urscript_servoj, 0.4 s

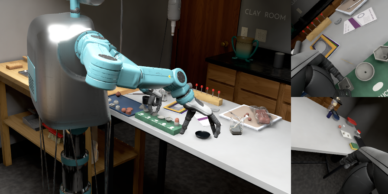R joints 77 108 -92 127 53 -52 58, 323 -504 222, 0 1 -100, 91 -42 0, 96, tips 15 -12 123, 21 106 124, 4 106 125. L joints 57 26 -91 99 24 -83 103, 438 94 48, -5 -8 -100, -94 -34 8, 12, tips 15 -28 124, 15 -65 126, 7 -44 71. Torso joints 571. Base. Camera -394 -1588 829, 39 85 -35, 91 -41 4
servoj([1.3500, 1.8887, -1.6014, 2.2114, 0.9274, -0.9086, 1.0197]) # right
rq_move(0) # right
set_thumb([0.015, -0.012, 0.123]) # right
set_index([0.021, 0.106, 0.124]) # right
set_middle([0.004, 0.106, 0.125]) # right
servoj([0.9945, 0.4506, -1.5964, 1.7316, 0.4205, -1.4417, 1.8053]) # left
rq_move(223) # left
set_thumb([0.015, -0.028, 0.124]) # left
set_index([0.015, -0.065, 0.126]) # left
set_middle([0.007, -0.044, 0.071]) # left
set_torso([0.571])
set_base([0.000, 0.000, 0.0000])

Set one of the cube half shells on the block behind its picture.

servoj([1.3503, 1.8883, -1.6010, 2.2130, 0.9264, -0.9105, 1.0212]) # right
servoj([0.9905, 0.4154, -1.6285, 1.7276, 0.3556, -1.5040, 1.8275]) # left
rq_move(222) # left
set_thumb([0.015, -0.026, 0.124]) # left
set_index([0.015, -0.066, 0.126]) # left
set_middle([0.007, -0.044, 0.070]) # left
